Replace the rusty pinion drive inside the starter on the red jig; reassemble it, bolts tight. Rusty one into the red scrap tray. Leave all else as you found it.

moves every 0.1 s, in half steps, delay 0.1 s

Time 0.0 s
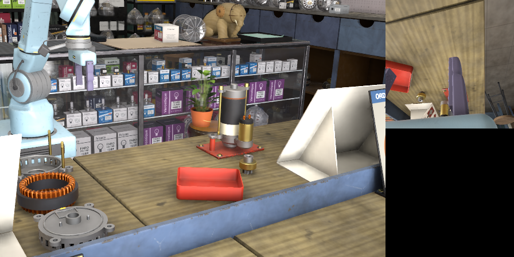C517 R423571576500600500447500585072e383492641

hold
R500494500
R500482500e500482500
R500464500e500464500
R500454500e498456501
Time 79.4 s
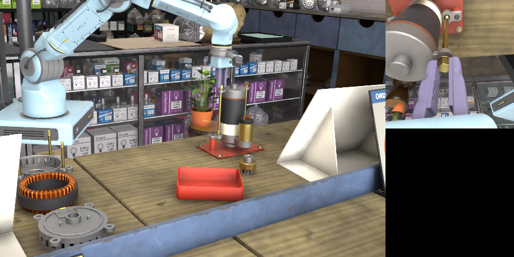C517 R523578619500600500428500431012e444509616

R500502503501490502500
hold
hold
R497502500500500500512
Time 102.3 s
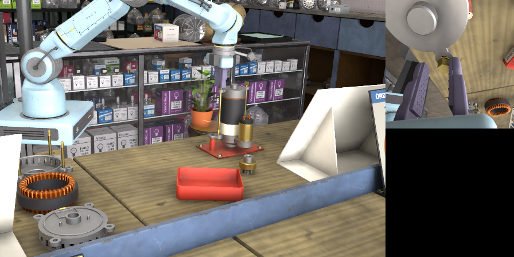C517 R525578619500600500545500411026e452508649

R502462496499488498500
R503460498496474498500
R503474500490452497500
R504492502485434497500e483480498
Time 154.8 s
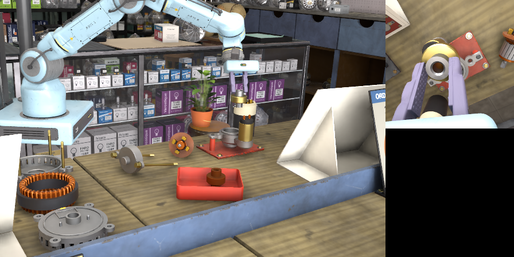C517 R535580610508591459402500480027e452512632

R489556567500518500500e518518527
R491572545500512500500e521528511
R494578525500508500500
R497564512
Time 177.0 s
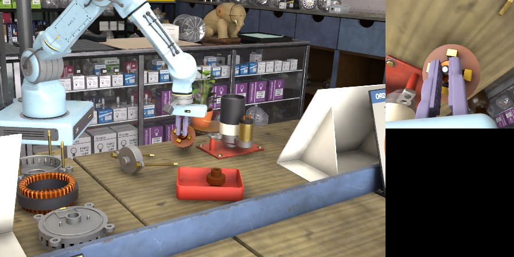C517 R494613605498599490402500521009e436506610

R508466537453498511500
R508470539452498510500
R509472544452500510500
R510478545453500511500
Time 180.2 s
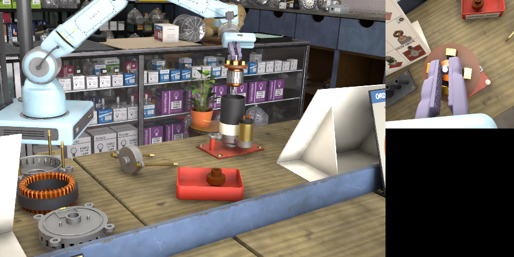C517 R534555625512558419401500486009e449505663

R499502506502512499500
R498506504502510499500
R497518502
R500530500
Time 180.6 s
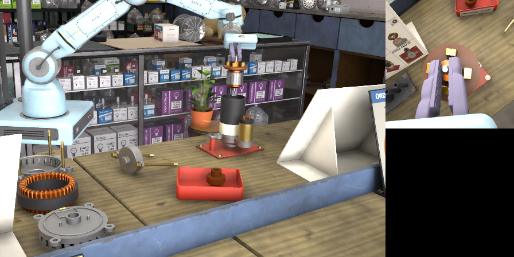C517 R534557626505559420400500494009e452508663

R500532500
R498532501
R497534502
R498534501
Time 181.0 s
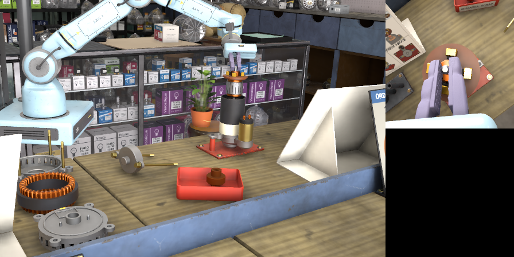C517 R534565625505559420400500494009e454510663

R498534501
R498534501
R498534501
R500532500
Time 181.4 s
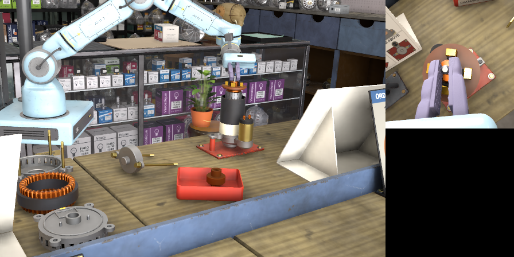C517 R534574626505559420400500494009e456513663

R500524500
R498518501
R498514501
R498510501
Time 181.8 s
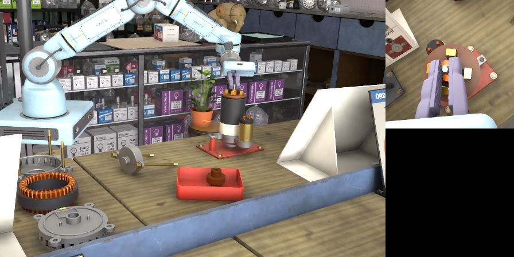C517 R534580625505559420400500494009e458516664

R500504503
hold
hold
R500504500500500500522
hold
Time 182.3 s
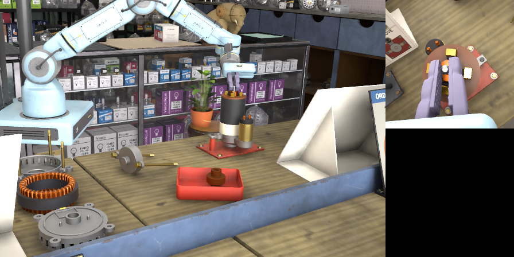C517 R534580625505559419400500494009e458516664

hold
hold
hold
hold
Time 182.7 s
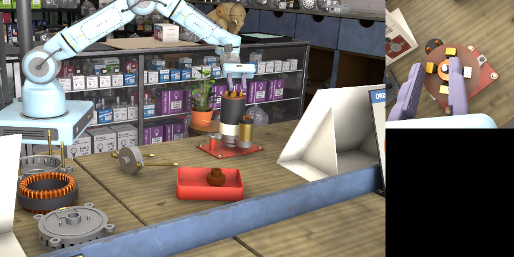C517 R534581625505559419400500494031e458516664

R498494501
R496480501
R494460499
R495444496502500499500
R486448488508502497500
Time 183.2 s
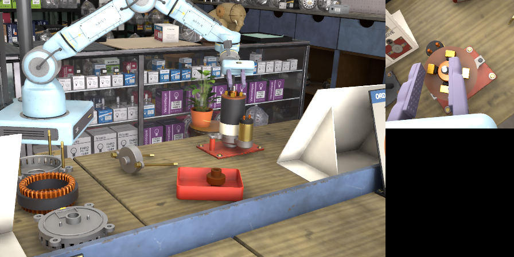C517 R533577625505559419400500494031e456514664

R468470474515504491500
R451498462522506486500e454444447
R437520455528510484500
R430532448534510481500
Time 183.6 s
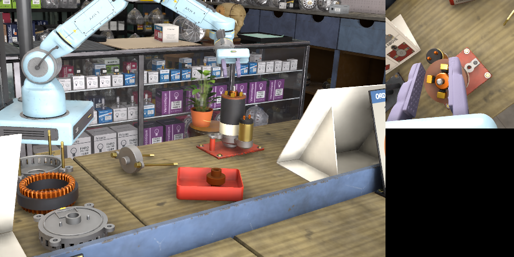C517 R527570621507567426400507496031e449504657

R424536445535512480500
R423536446535512480500
R424536448537512482500
R423534446538514483500
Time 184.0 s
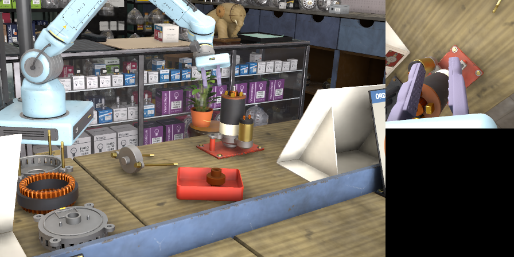C517 R511578609513582444402521508032e436493643

R423534443538516483500
R426534446538514483500
R424534448539514485500
R424532445539516488500e447494432
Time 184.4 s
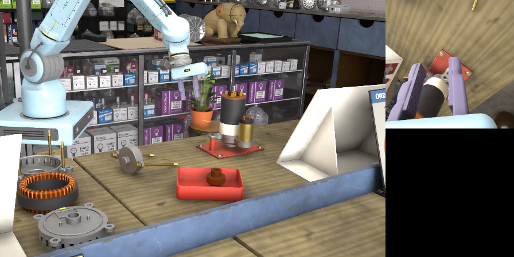C517 R497584598518591464407527523032e423487629

R424534445537516489500e453500436
R426534446538516491500e449508428
R422534444540516489500e443516420
R423532446539516492500e443520420
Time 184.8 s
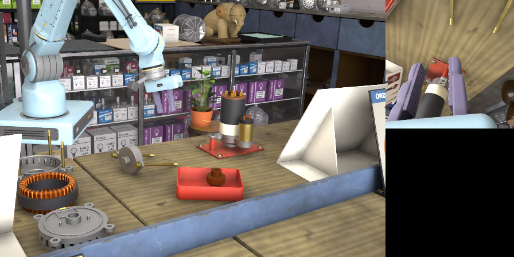C517 R478593585524597492414526544032e412487614

R424532448539516492500e438530414
R424532445541514494500
R423532446540514497500
R430532453536514497500
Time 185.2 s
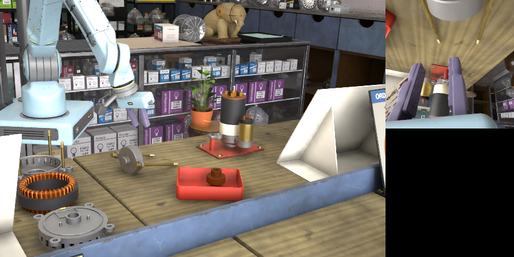C517 R462600573530594517421515559032e398494595

R441534460530512497500
R460536471522508498500
R478540484513504500500
R492532496
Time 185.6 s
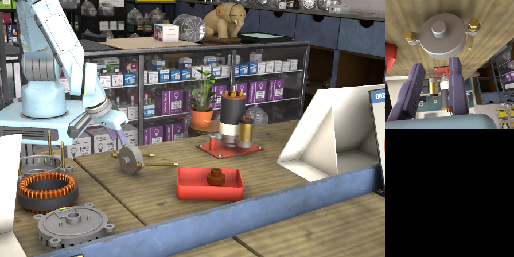C517 R449607564534587535427502568031e388503581

R499514498
R500502500
hold
R500500500
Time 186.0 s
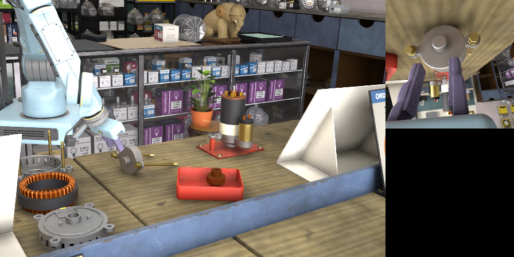C517 R448611563534587537427500568031e388507578

R502506503
R509520508
R514534515
R516542518
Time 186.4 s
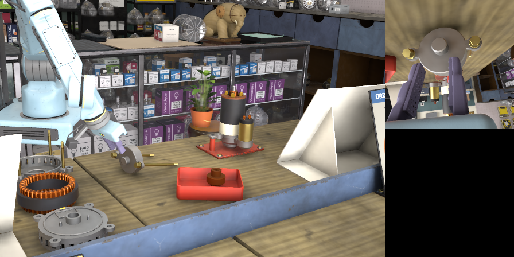C517 R449614564534587536427500568032e388508578

R518540517
R514534512
R509528505
R507520502
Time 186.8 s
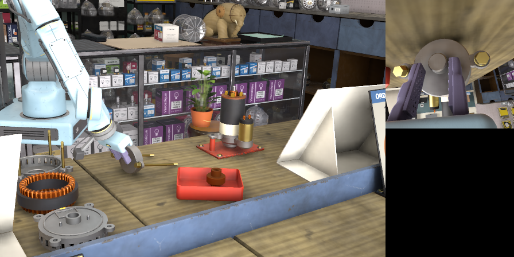C517 R452622567534587537427500568031e392513574

R507512499
hold
R500502500
hold
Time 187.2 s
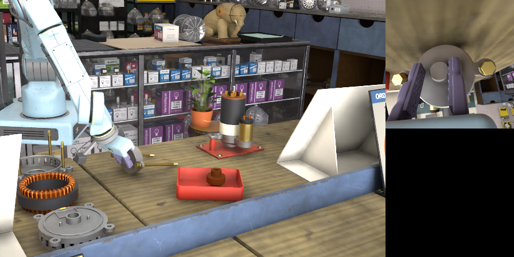C517 R453624567534587536427500568031e393515573

hold
R500500500500500500469
hold
hold
hold
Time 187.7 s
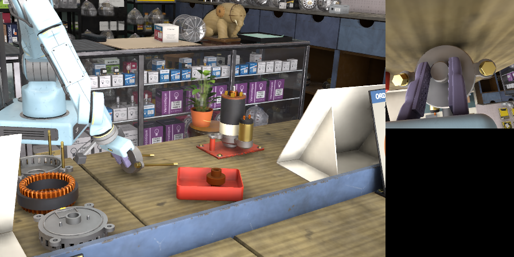C517 R453624567534587536427500568024e393515573

hold
hold
R501494502497500502500
R502482503492500509500
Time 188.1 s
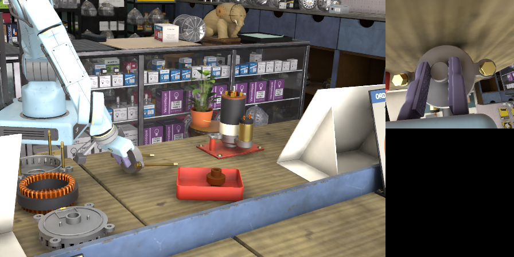C517 R453624567534587536427500568023e393515573

R505472506484500515500
R508466507481500518500
R509462508479500522500
R510460510477498523500
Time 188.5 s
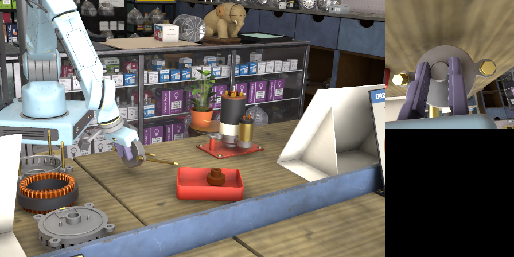C517 R454620569526593527427500568023e401507582

R513456513473498524500
R515452516471500528500e559456589
R522450521468500530500e553464588
R524454524466500531500e552474586
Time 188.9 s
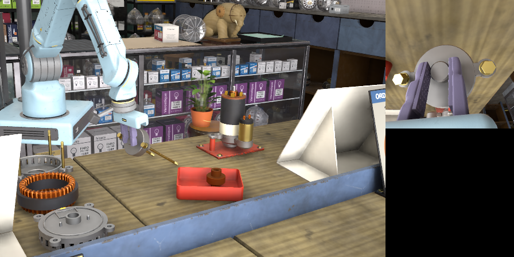C517 R457609572504600505427500568023e413497599

R524458524468500530500
R528460526468498530500
R530462530466498531500
R533464533466500534500
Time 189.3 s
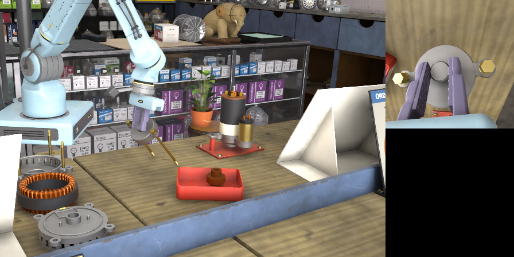C517 R463600578482597481427500568023e425492618

R535468536466500534500
R537472537464500533500
R539474541464500533500
R539480541464498533500
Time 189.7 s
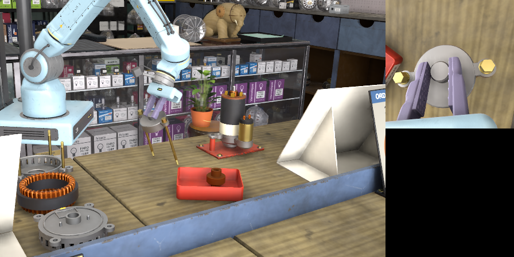C517 R470594586460581457427500569023e438496635

R538486539467498533500
R535490536470500530500
R530490530476500524500
R520484522482500516500
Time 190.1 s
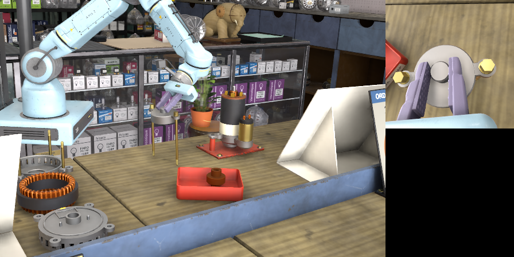C517 R478591594445558441427500568023e450506650

R513476517487498510500
R514472515494492505500
R518472519498486501500
R523476530500476500500
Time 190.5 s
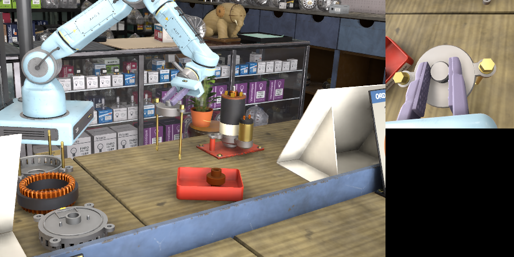C517 R482586598444550434424500565023e453509656

R532480541500466500500
R544480554500458500500
R551476562500452500500
R555474568500446500500
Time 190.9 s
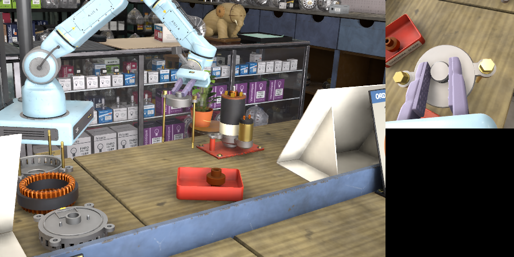C517 R490581608463550422409500542023e449504663

R558474574500444500500
R558474574500444500500
R558474574500444500500
R558472574500444500500
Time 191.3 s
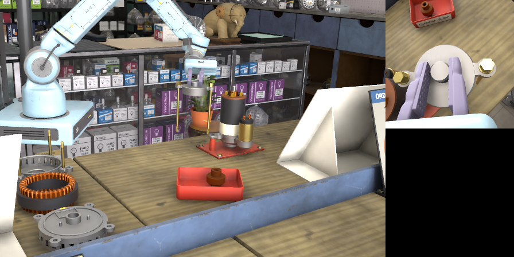C517 R502576624499550413400500501023e442499672

R556474573500446500500
R551478566500450500500
R546480556500456500500
R543482540500464500500
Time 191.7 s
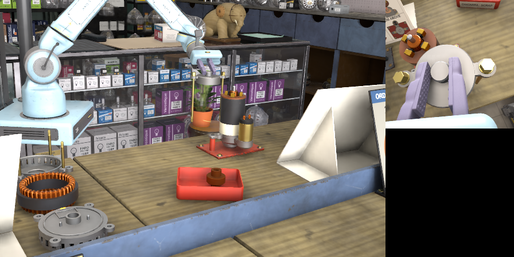C517 R514570639532550420407499462023e435494676

R543486517502472499500
R543490487502482499500
R539496462500492500500
R533498451
